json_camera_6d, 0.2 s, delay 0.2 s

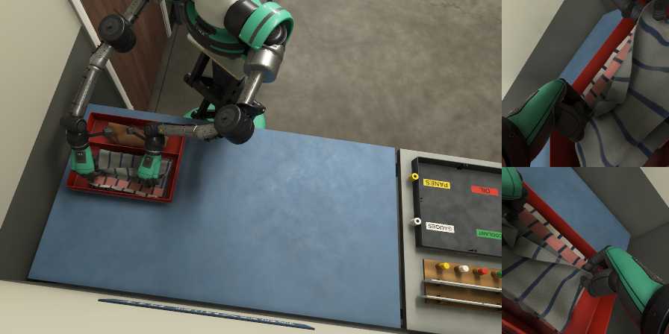R -569 12 1253, -7 26 96, 2 97 -26, 0, tips 14 45 121, 21 54 125, 4 56 124, -12 51 122, -28 53 109. L -377 56 1280, 1 56 83, 35 -78 52, 0, tips 21 -44 80, 18 -45 123, 6 -44 75, -10 -40 66, -22 -39 60. Base. Camera 2083, 7 -36 -93
{"right": {"position": [-0.569, 0.012, 1.253], "rotation": [0.997, 0.000, 0.072, 0.019, 0.966, -0.257], "gripper": 0.000, "thumb": [0.014, 0.045, 0.121], "index": [0.021, 0.054, 0.125], "middle": [0.004, 0.056, 0.124], "ring": [-0.012, 0.051, 0.122], "little": [-0.028, 0.053, 0.109]}, "left": {"position": [-0.377, 0.056, 1.280], "rotation": [-0.936, -0.287, 0.205, 0.353, -0.777, 0.521], "gripper": 0.000, "thumb": [0.021, -0.044, 0.080], "index": [0.018, -0.045, 0.123], "middle": [0.006, -0.044, 0.075], "ring": [-0.010, -0.040, 0.066], "little": [-0.022, -0.039, 0.060]}, "base": [0.000, 0.000, 0.000]}

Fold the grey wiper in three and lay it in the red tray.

{"right": {"position": [-0.569, 0.012, 1.253], "rotation": [0.997, 0.000, 0.072, 0.019, 0.966, -0.256], "gripper": 0.000, "thumb": [0.017, 0.055, 0.117], "index": [0.020, 0.045, 0.121], "middle": [0.004, 0.054, 0.123], "ring": [-0.013, 0.051, 0.122], "little": [-0.028, 0.053, 0.109]}, "left": {"position": [-0.370, 0.064, 1.279], "rotation": [-0.936, -0.287, 0.206, 0.353, -0.778, 0.520], "gripper": 0.000, "thumb": [0.021, -0.044, 0.080], "index": [0.018, -0.042, 0.122], "middle": [0.006, -0.044, 0.075], "ring": [-0.010, -0.040, 0.066], "little": [-0.022, -0.039, 0.060]}, "base": [0.000, 0.000, 0.000]}
